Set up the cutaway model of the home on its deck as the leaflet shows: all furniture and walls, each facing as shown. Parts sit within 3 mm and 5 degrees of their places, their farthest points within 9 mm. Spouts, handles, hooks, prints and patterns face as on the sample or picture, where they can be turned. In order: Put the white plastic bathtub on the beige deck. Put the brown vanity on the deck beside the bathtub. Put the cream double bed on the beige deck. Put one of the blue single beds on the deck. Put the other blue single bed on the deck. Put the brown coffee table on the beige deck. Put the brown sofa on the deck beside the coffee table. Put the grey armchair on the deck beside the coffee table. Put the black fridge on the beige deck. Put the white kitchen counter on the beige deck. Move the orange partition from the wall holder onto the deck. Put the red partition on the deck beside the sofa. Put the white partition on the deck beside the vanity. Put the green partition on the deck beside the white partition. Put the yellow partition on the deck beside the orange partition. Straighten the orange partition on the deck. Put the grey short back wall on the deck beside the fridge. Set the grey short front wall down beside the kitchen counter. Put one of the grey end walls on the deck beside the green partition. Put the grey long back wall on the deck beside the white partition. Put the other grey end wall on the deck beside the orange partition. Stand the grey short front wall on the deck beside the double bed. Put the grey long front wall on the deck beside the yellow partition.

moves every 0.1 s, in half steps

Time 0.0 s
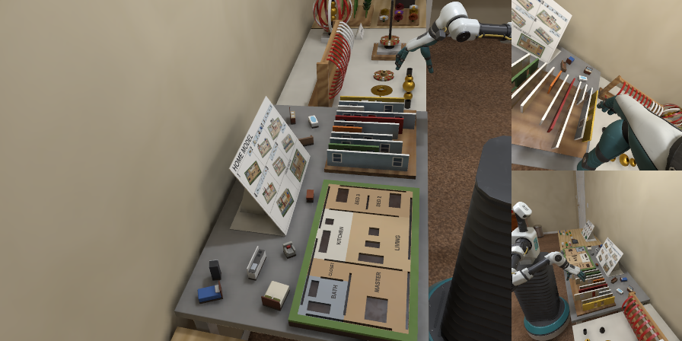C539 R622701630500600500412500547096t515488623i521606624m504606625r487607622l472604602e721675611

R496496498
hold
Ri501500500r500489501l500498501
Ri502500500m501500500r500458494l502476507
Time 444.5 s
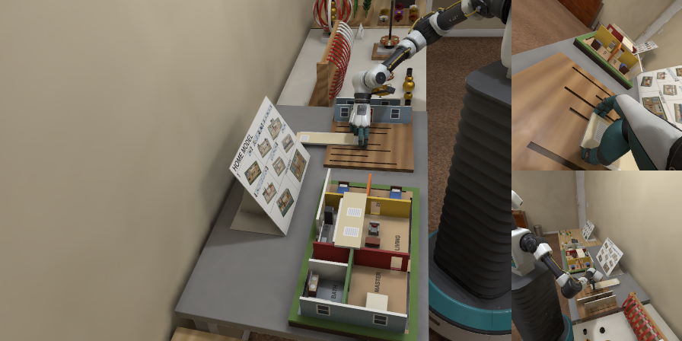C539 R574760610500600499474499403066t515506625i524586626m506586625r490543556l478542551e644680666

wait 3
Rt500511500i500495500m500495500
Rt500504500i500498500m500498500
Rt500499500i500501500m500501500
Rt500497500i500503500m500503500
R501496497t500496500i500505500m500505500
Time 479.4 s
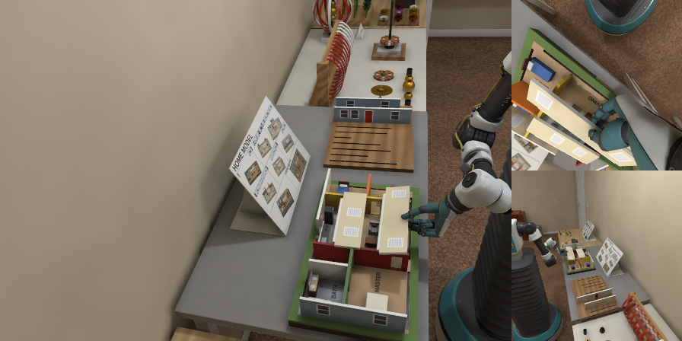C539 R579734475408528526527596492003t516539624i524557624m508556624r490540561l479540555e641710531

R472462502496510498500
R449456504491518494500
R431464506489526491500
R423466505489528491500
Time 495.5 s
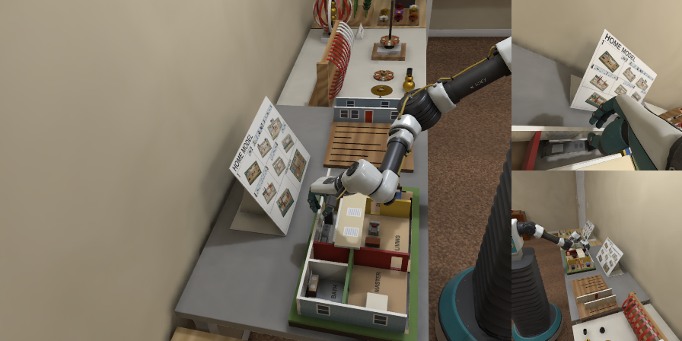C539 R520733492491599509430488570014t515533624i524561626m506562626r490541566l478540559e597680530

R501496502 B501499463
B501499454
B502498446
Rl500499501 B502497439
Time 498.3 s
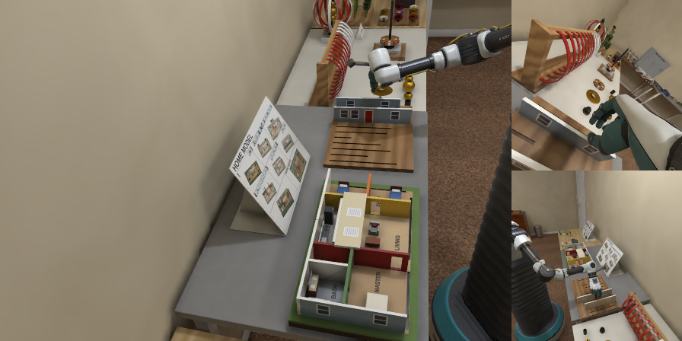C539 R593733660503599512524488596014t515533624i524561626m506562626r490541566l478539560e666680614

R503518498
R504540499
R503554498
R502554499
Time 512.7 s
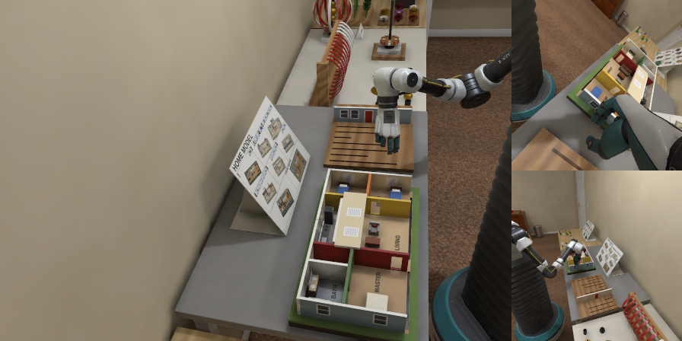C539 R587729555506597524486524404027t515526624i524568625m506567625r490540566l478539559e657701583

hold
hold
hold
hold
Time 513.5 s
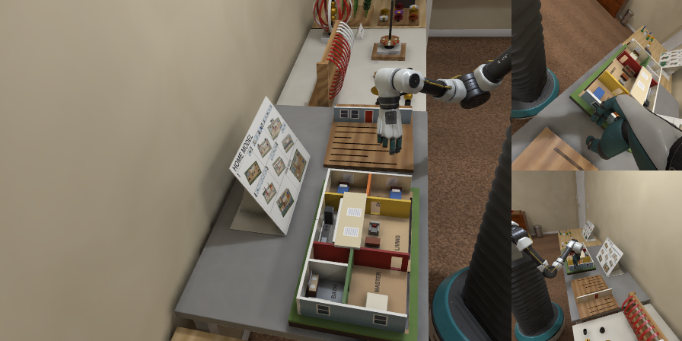C539 R587729553506597525489526404027t515526624i524568625m506567625r490540566l478539559e656701583

B504498532
B505498542
B506498550
B507498558
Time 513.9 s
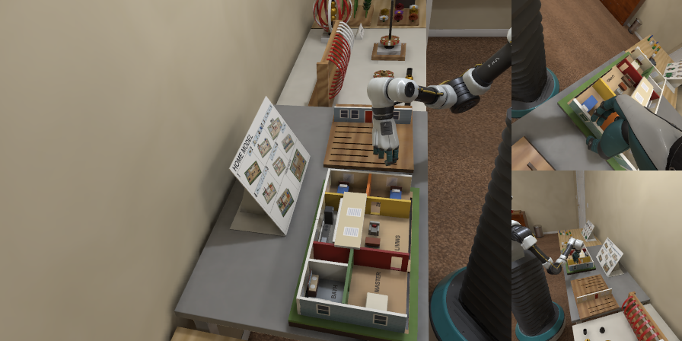C539 R579729539503597526502526403027t515526624i524568625m506567625r490540566l478539559e645701577

B508497565
B508497571
B509497576
B509497580
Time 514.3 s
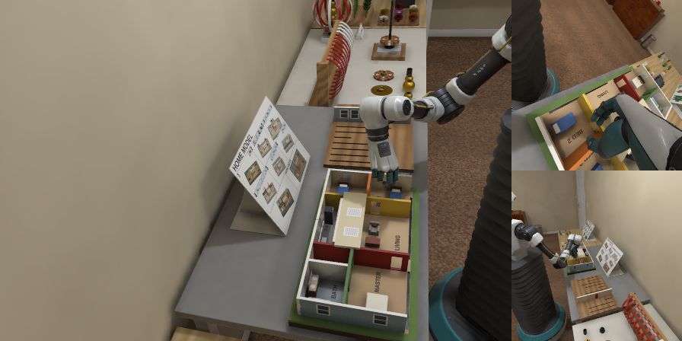C539 R571729513498597526522526406027t515526624i524568625m506567625r490540566l478539559e628702565

B509496583
B510496584
B510496583
B510497584
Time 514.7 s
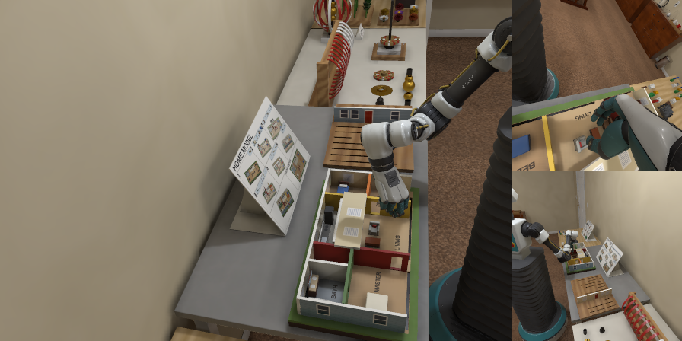C539 R569729481492597525544526414027t515526624i524568625m506567625r490540566l478539559e612702545

B509497581
B509497578
B509497575
B508497568
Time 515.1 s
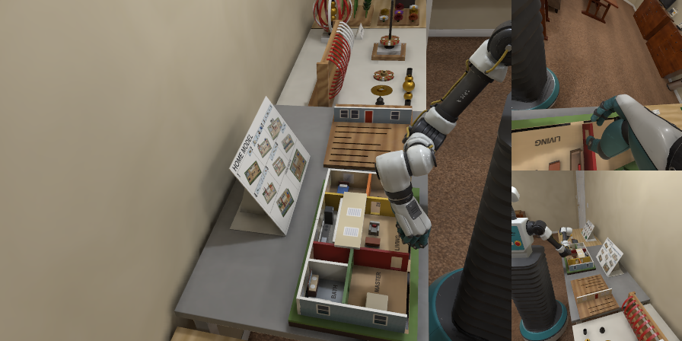C539 R574729452486597522562526426027t515526624i524568625m506567625r490540566l478539559e601702524

B507497563
B506497555
B505498547
B504498539
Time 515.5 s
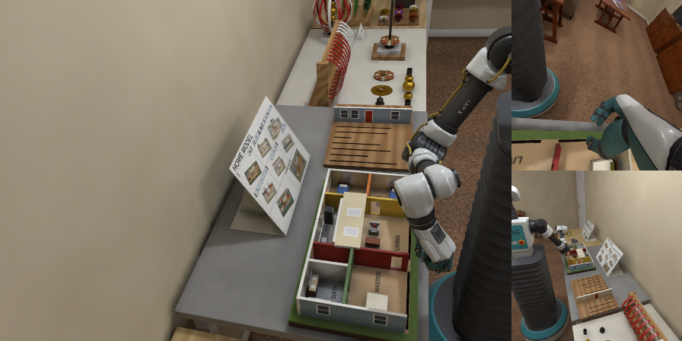C539 R581729433483597520573526437027t515526624i524568625m506567625r490540566l478539559e597702507

B504499530
B503499520
B501500510
hold
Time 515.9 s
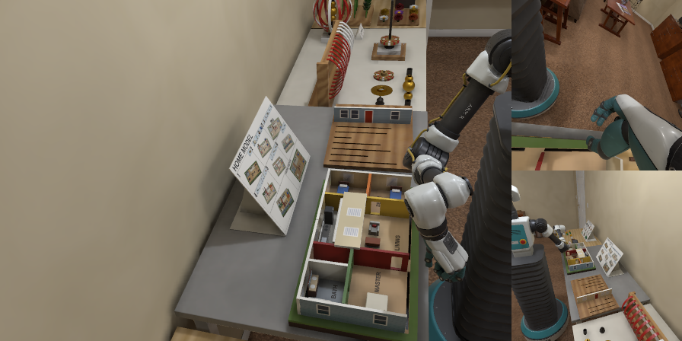C539 R585729427482597519576526441027t515526624i524568625m506567625r490540566l478539559e596702500

hold
hold
hold
hold
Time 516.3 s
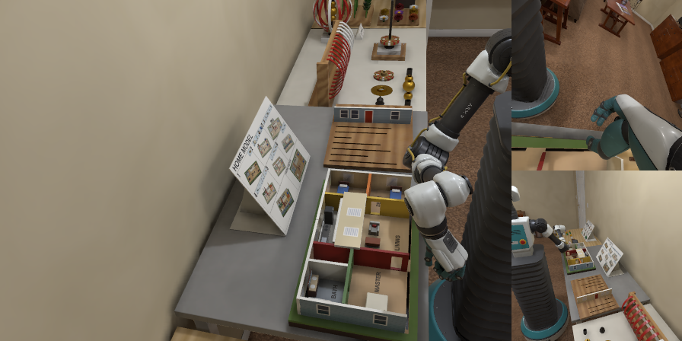C539 R585729427482597519576526441027t515526624i524568625m506567625r490540566l478539559e596701501

R502498520503498505500
R500500546507496510500
R496502576511492516500
R493504595516488523500
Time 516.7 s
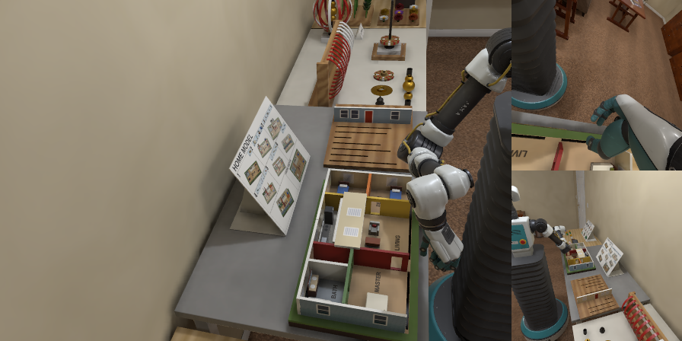C539 R583729438473593523576536445027t515526624i524568625m506567625r490540566l478539559e594701508

R491504606517486527500
R488506606518486529500
R483506602519486531500
R477508594520488532500
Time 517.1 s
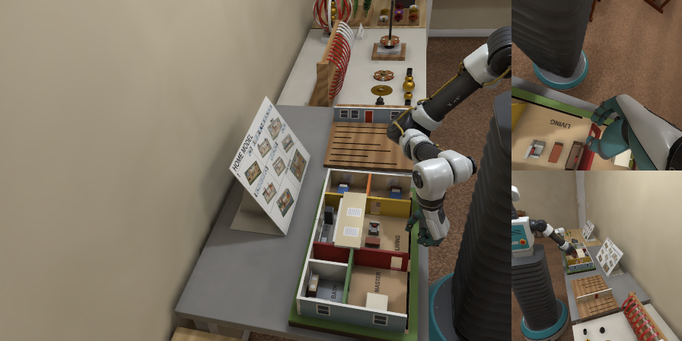C539 R579731460452582530571557459027t515526624i524568625m506567625r490540566l478539559e590696526

R475508583518488534500
R472508575518486534500
R471508564516486533500
R468508556514486534500
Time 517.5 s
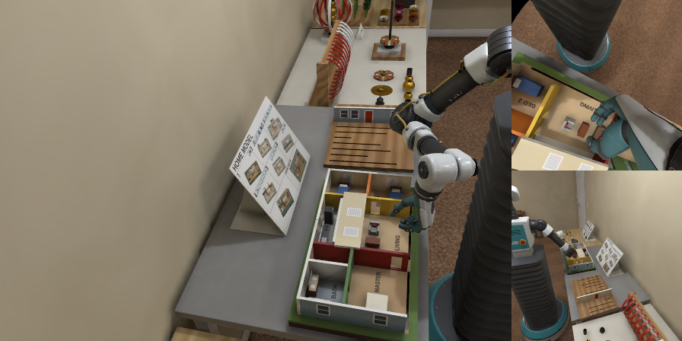C539 R572732476431565533558576472027t515526624i524568625m506567625r490540566l478539559e595695538

R468510544514486534500
R465510534515486536500
R465510524513486537500
R466510514513486537500
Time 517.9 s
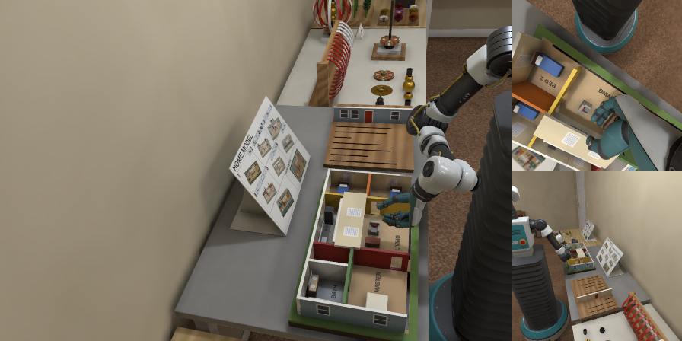C539 R564733483415542531540591485027t515526624i524568625m506567625r490540566l478539559e609702542

R466516504512488535500
R468524496508488533500
R476532490505490525500
R486534490504492517500
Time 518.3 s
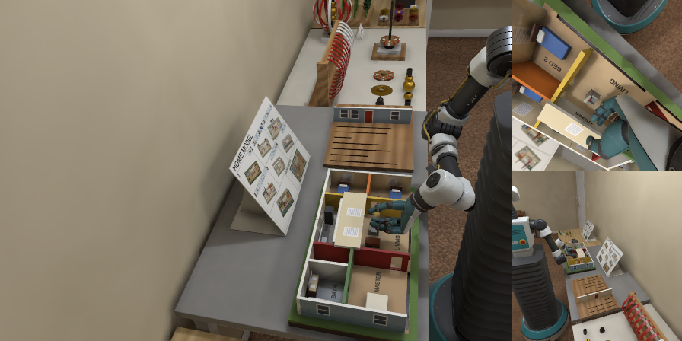C539 R558738483406522526521597493027t515526624i524568625m506567625r490540566l478539559e620706541

R496522491
R501508494
hold
R502498499501500502500
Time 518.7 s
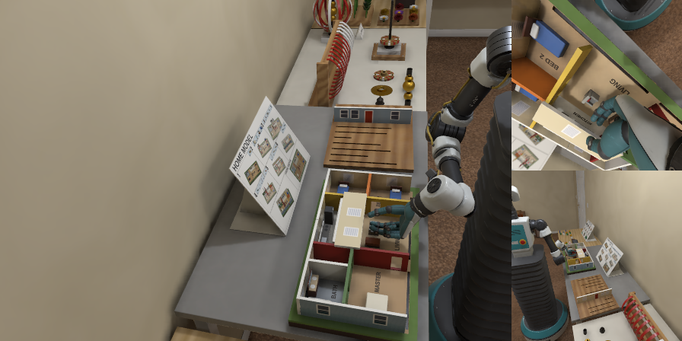C539 R557740482405520525519598494027t515526624i524568625m506567625r490540566l478539559e623707540

R502498499
R501498497500500500500
R496500498
R487502499501502497500
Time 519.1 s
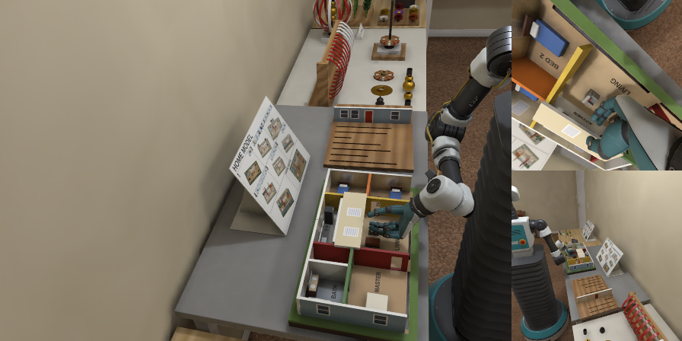C539 R557740482405520526519598494027t515526624i524568625m506567625r490540566l478539559e622707540

R481504501
R477500502
R478498503
R481498504
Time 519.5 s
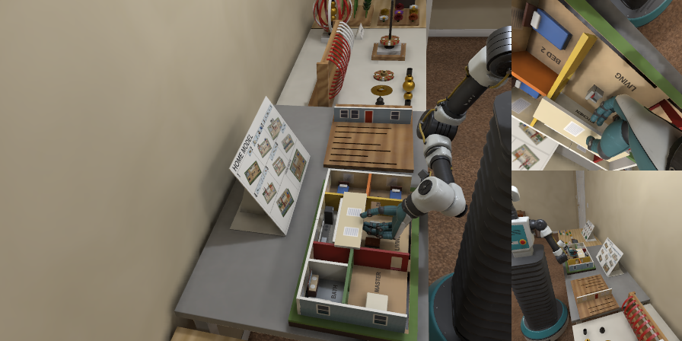C539 R552741483406521526520598494027t515526624i524568625m506567625r490540566l478539559e616705541

R485498503
R490498502
hold
R499498498
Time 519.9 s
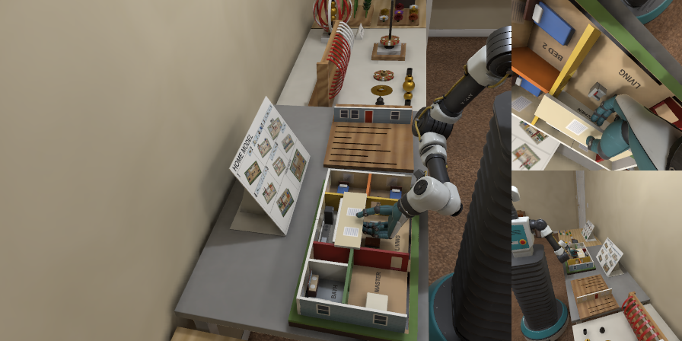C539 R550741484406521526520598494027t515526624i524568625m506567625r490540566l478539559e613704542

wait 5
R501498497
hold
hold
hold
Rt500504500i500495500m500495500
hold
Ri500494500m500495500
